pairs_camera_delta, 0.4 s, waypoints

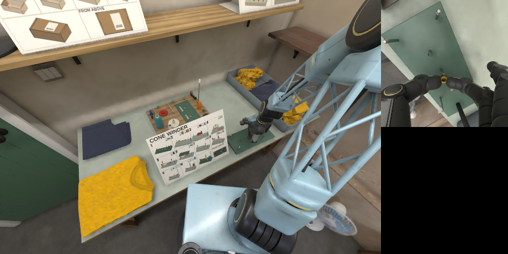R 374 43 896, 1 45 89, 10 -89 44, 7, tips 0 -18 158, 30 94 176, 0 13 160, -30 95 176. Base. Camera 1596, 0 -59 -81

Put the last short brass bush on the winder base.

position x=+0 y=+1 z=+3 rotation rx=-4.3 ry=-0.4 rz=+0.3 grip=-7 thumb thumb_x=+0 thumb_y=+5 thumb_z=-3 index index_x=+0 index_y=+0 index_z=+0 middle middle_x=+0 middle_y=-8 middle_z=-5 ring ring_x=+0 ring_y=+1 ring_z=+0 | base forward=+0 left=+0 turn_left=+0.0
